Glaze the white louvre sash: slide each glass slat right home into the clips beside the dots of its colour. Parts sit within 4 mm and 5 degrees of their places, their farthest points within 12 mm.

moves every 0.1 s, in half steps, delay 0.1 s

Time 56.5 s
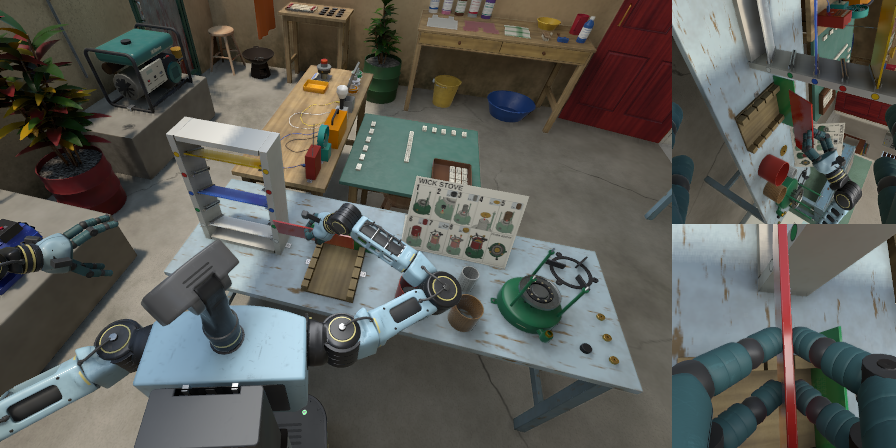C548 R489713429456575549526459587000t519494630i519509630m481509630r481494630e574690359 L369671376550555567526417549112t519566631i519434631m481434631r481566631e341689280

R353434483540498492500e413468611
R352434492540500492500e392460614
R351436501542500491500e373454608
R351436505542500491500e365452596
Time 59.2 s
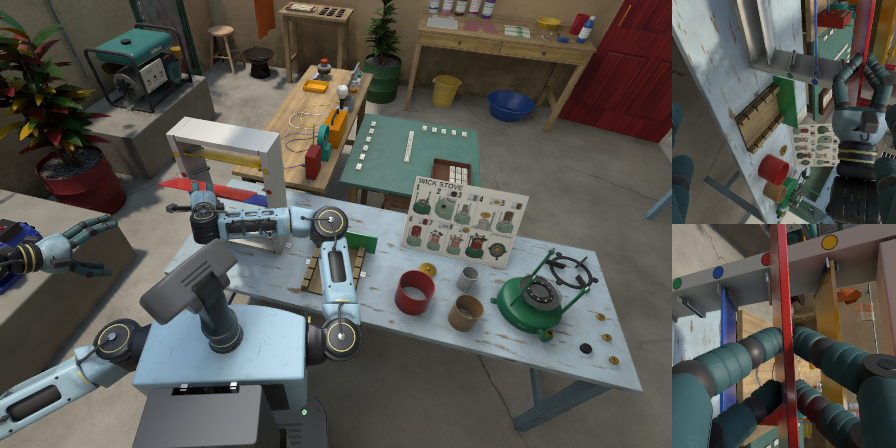C548 R410678435465529589513407535000t519494630i519509630m481509630r481493630e505668392 L369671376550555567526417549112t519566631i519434631m481434631r481566631e341689280

R522520543510494503500
R525524551510494503500
R522526547508496504500e528520507
R519524540506498504500
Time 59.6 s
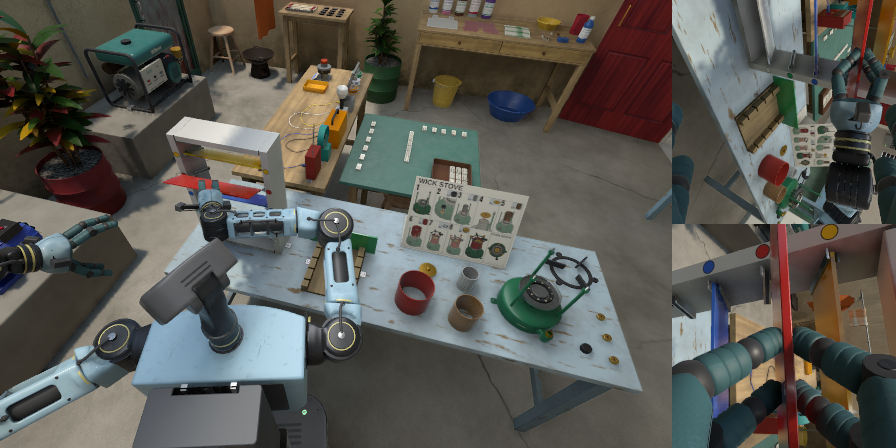C548 R412681441462525589514406532000t519494630i519509630m481509630r481493630e509671393 L369671376550555567526417549112t519566631i519434631m481434631r481566631e341689280

R517522530t500518490i500468478m500469478
R517522524
R515520522
R513518525501500497500
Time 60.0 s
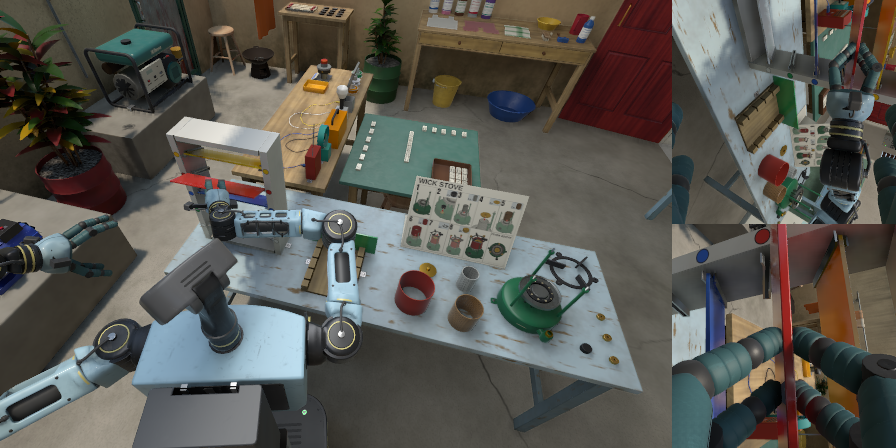C548 R414685447461522589515406530000t519494630i519509630m481509630r481493630e512674394 L369671376550555567526417549112t519566631i519434631m481434631r481566631e341689280

R510518528499502496500
R508518533498504494500
R508518540498508494500
R510520550501510496500e481506501
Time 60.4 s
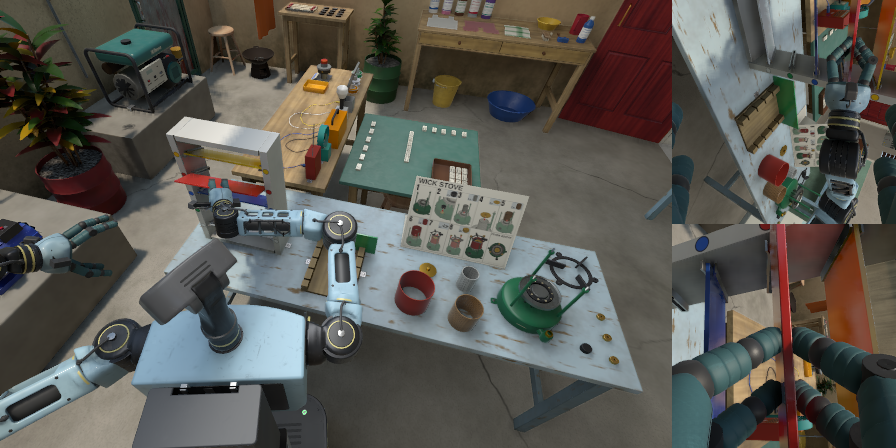C548 R415688451462524589513406531000t519494630i519509630m481509630r481493630e513676394 L369671376550555567526417549112t519566631i519434631m481434631r481566631e341689280

R513524559
R518528566
R521530569
R523530568500502500500
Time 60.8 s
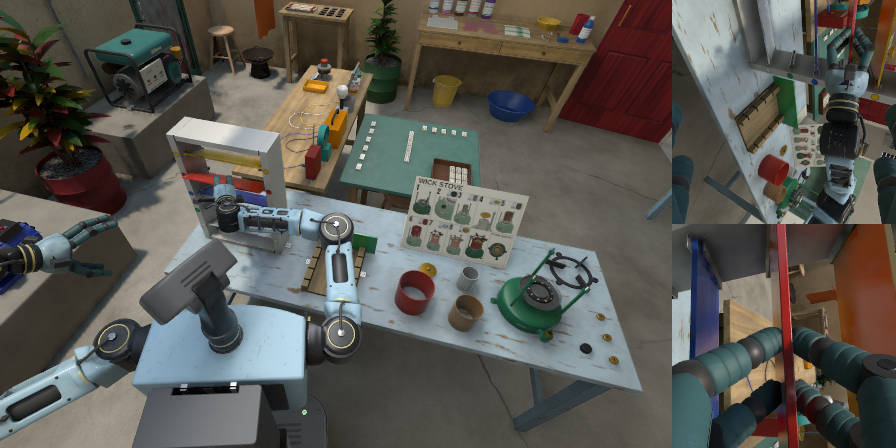C548 R416692461465524591513406530000t519494630i519509630m481509630r481493630e511678395 L369671376550555567526417549112t519566631i519434631m481434631r481566631e341689280

R521526556
R516522545
R515516535
R513512529e494502500
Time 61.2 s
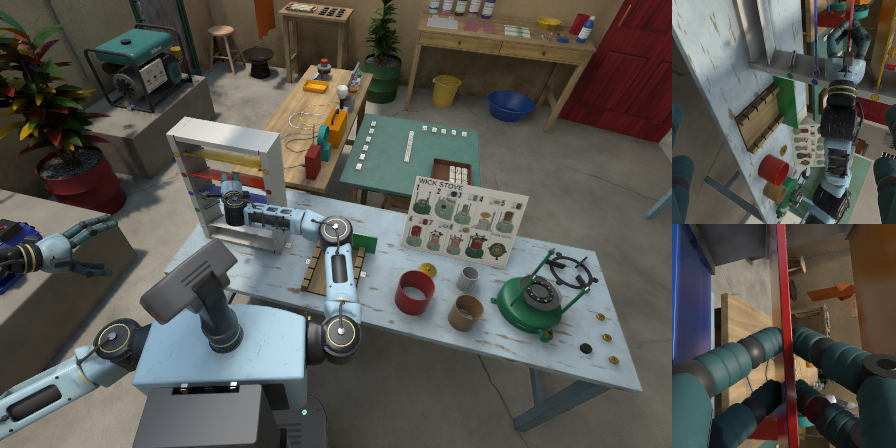C548 R419697470466525591513406531000t519494630i519509630m481509630r481493630e511681395 L369671376550555567526417549112t519566631i519434631m481434631r481566631e341689280

R512508521e494500500
hold
hold
hold
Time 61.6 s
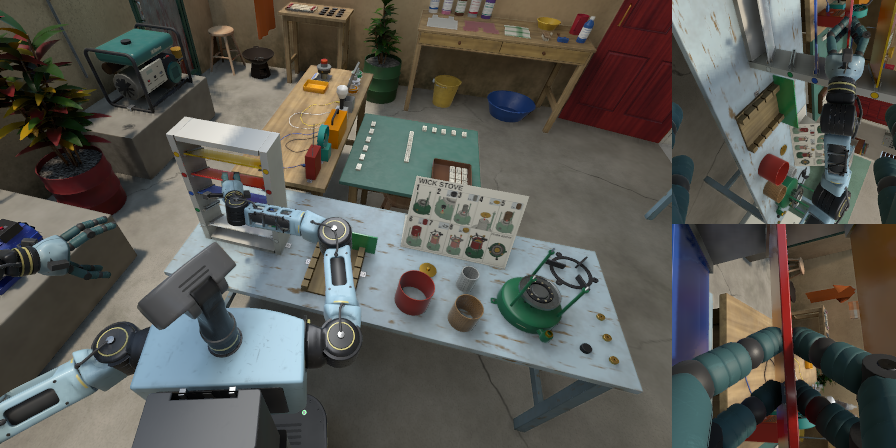C548 R419697471465524591513406530000t519494630i519509630m481508630r481493630e510682395 L368671375550555567526417549112t519566631i519434631m481434631r481566631e341689280

Rt500520488i500470480m500470480r500530479
hold
R509510518t500515491i500476486m500477486r500524485
R507508514t500505498i500491496m500492496r500508496
R507504508t500499500i500501500m500501500r500499500
R505500502t500497500i500503500m500503500r500497500
R502496495t500495500i500504500m500504500r500495500
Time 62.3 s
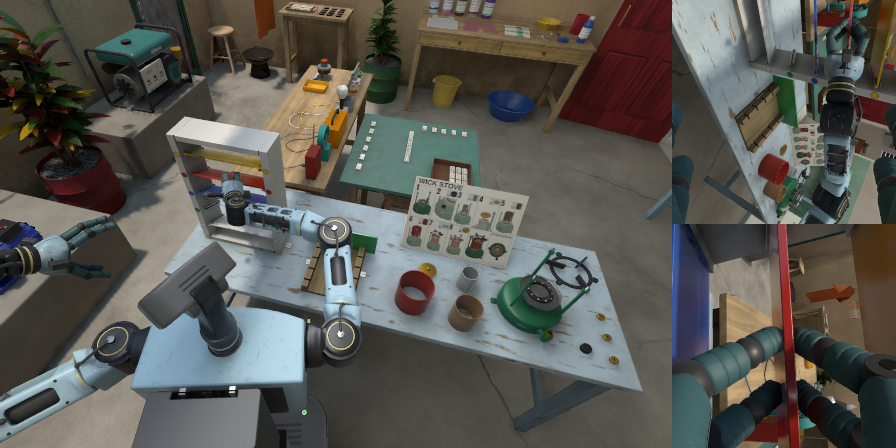C548 R419697471465524591513405530001t519493630i519511631m481510630r481492630e510682395 L369671375550555567526417549112t519566631i519434631m481434631r481566631e341689280

R496488476t499492501i500506500m500506500r500493501
R492478454i500504500m500504501
R495470423498500501500
R508468399494500502500e528472496
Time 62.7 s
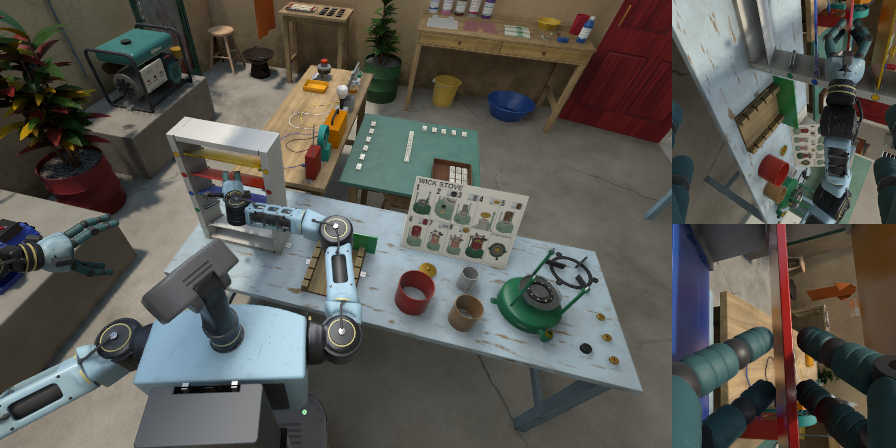C548 R419696469466524591513406530014t519486631i519516631m481515630r481486631e511681395 L369671377550555567526417549112t519566631i519434631m481434631r481566631e341690280

R535476385482500504500e553470493
R563488381472498506500e579474490
R593504387463498509500e605490485
R613518401457498509500e621500477
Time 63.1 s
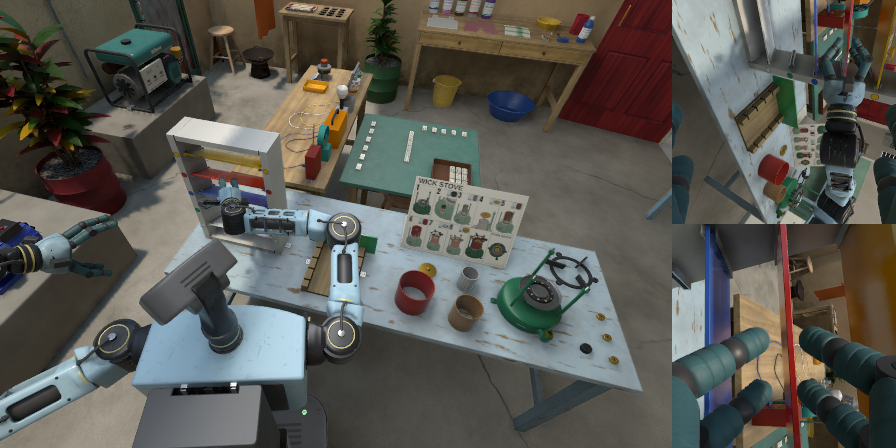C548 R422693454465529589515408536016t518484631i519516631m481516631r481485631e517677394 L369671376550555567526417549112t519566631i519434631m481434631r481566631e341689280

R629532421453498511500e631512467
R636542442451498511500e637524456
R642552463449498512500e637528444
R642560482449498512500
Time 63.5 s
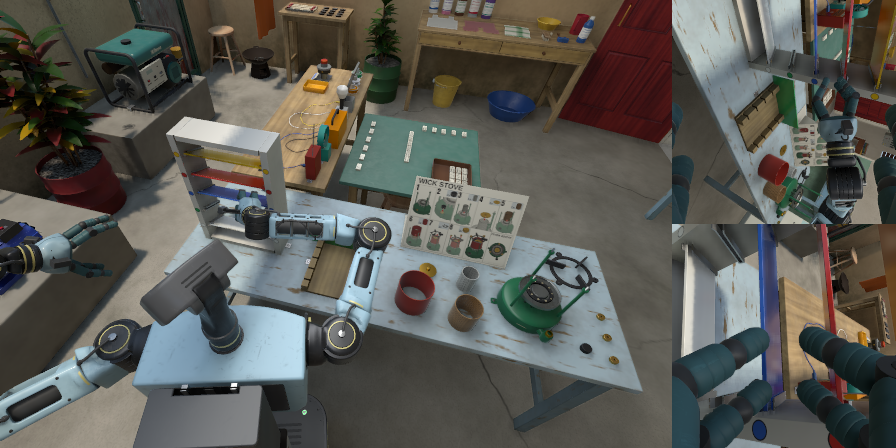C548 R439697441462546580519419556016t518484631i519516631m481516631r481484631e537678390 L369671376550555567526417549112t519566631i519434631m481434631r481566631e341690280

R644564503449498512500
R641566519449498512500
R637568537450498514500
R632568552450498514500
